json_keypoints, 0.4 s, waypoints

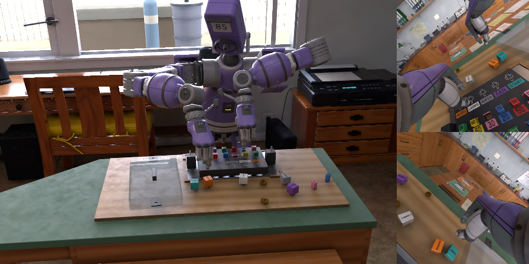R 640 -151 982, 0 0 -100, 98 20 0, 8, tips 15 30 124, 15 64 125, 6 43 74, -10 40 66. L 498 -10 974, 0 0 -100, -100 -2 0, 9, tips 15 -29 125, 15 -64 125, 6 -43 74, -10 -40 66. Base. Camera 1840 -243 1633, -91 5 -41, 7 100 -2
{"right": {"points": [639.8, -151.2, 1101.9, 625.7, -154.3, 982.0, 653.5, -148.7, 981.9], "thumb": [14.7, 30.1, 124.1], "index": [15.3, 63.5, 125.3], "middle": [6.3, 43.3, 73.7], "ring": [-10.2, 40.4, 65.6]}, "left": {"points": [497.7, -9.5, 1093.5, 483.2, -10.1, 973.5, 512.7, -9.4, 973.5], "thumb": [14.7, -29.3, 124.8], "index": [15.4, -64.4, 125.1], "middle": [5.9, -43.1, 74.0], "ring": [-9.8, -40.2, 65.9]}, "base": [0.0, 0.0, 0.000]}

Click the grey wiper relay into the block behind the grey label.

{"right": {"points": [639.8, -150.8, 1101.6, 612.2, -156.6, 981.6, 667.0, -145.6, 981.5], "thumb": [14.7, 8.3, 126.7], "index": [17.3, 87.5, 127.9], "middle": [4.8, 53.3, 103.0], "ring": [-10.3, 41.2, 64.8]}, "left": {"points": [497.5, -9.4, 1093.4, 483.3, -9.9, 973.4, 512.3, -9.3, 973.5], "thumb": [14.6, -29.4, 124.7], "index": [15.2, -64.1, 125.1], "middle": [5.7, -43.2, 74.0], "ring": [-9.7, -40.2, 66.0]}, "base": [0.0, 0.1, 0.000]}
